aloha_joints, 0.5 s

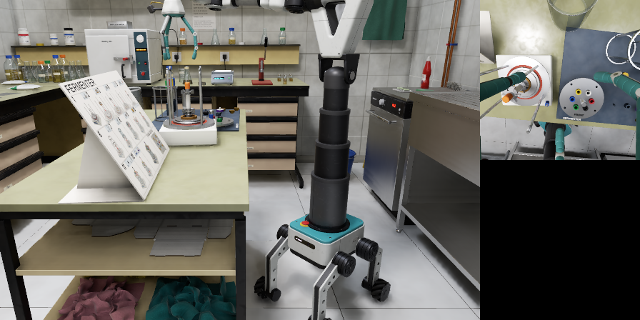R joints 98 71 -91 92 -87 97 -4, 497 -396 1117, 0 1 -100, -90 -44 0, 120, tips 0 -67 200, 58 33 200, -57 33 200. Torso joints 456. Base. Camera 1223 870 1157, -61 -74 -30, -77 64 0
[1.715, 1.231, -1.582, 1.608, -1.519, 1.685, -0.073, 0.69, 0.000, -0.067, 0.200, 0.058, 0.033, 0.200, -0.057, 0.033, 0.200, 0.456, 0.000, 0.000, 0.000]

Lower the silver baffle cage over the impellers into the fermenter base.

[1.636, 1.459, -1.571, 1.473, -1.579, 1.628, -0.457, 0.73, 0.000, -0.070, 0.200, 0.061, 0.035, 0.200, -0.061, 0.035, 0.200, 0.456, 0.000, 0.000, 0.000]
